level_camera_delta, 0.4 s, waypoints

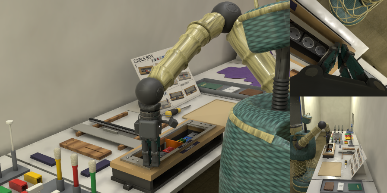R 9 603 1226, 1 100 -1, -27 0 -96, 7. Base. Camera 698, -1 30 95, 100 2 0

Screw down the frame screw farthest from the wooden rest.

R492500493502609500493 B500500500
